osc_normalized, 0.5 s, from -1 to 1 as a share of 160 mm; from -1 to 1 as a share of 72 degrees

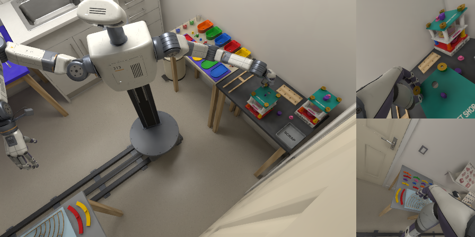R 391 -487 404, 0 0 -100, 100 0 0, 96, tips 15 -12 123, 21 106 124, 4 106 125, -13 107 122, -28 104 102. L 263 748 163, 0 0 -100, 17 -98 0, 17, tips 17 -30 124, 24 -62 125, 6 -62 125, -10 -40 61, -21 -40 55. Base. Camera 891 60 1276, -46 9 -88, 30 95 -6

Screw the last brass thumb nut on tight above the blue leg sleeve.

[0.000, 0.000, 0.000, 0.000, 0.000, 0.000, -1.00, 0.000, 0.000, 0.000, 0.000, 0.000, 0.000, 0.000, 0.000, 0.000, 0.000, 0.000, 0.000, 0.000, 0.000, 0.000, 0.001, 0.004, -0.001, -0.003, 0.006, -0.468, 0.99, -0.006, 0.001, 0.004, -0.001, 0.008, -0.003, 0.001, -0.005, 0.009, 0.001, -0.003, -0.019, -0.003, -0.007, -0.017, 0.000, 0.000, 0.000]
